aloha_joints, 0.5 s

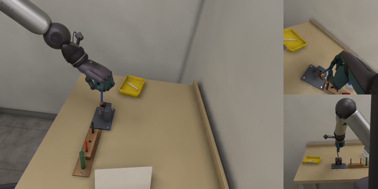R joints -57 40 -48 105 18 12 24, 588 128 142, 7 -2 -100, 96 -26 8, 0, tips 17 36 106, 19 52 108, 6 44 64, -10 41 57, -21 40 52. Torso joints 729. Camera 566 -447 582, 23 76 -61, 97 -20 12
[-0.987, 0.695, -0.843, 1.828, 0.309, 0.209, 0.418, 0.00, 0.017, 0.036, 0.106, 0.019, 0.052, 0.108, 0.006, 0.044, 0.064, -0.010, 0.041, 0.057, -0.021, 0.040, 0.052, 0.729]

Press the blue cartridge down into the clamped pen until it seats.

[-1.003, 0.667, -0.868, 1.829, 0.296, 0.235, 0.414, 0.02, 0.017, 0.032, 0.107, 0.018, 0.057, 0.108, 0.006, 0.044, 0.064, -0.010, 0.041, 0.057, -0.021, 0.040, 0.052, 0.729]
